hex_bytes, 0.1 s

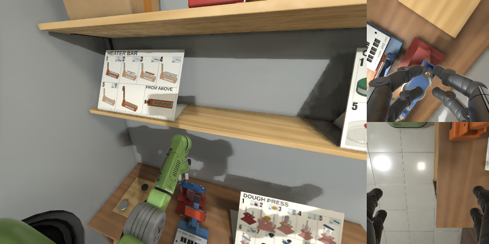R 610 640 -98, 0 100 0, 29 0 96, 126, tips 18 -74 147, 18 74 147, -18 74 147, -18 -74 147. L -10 619 446, 0 100 0, -21 0 98, 13, tips 18 14 147, 18 -15 146, -18 -14 147, -18 15 146. Base. Camera 873, 0 49 87, 100 0 0

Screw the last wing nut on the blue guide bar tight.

8008008008008008000008008008008008008008008008008008008008017FB7FB7FD7FF55DE58800800800800800800800800800800800800800800800
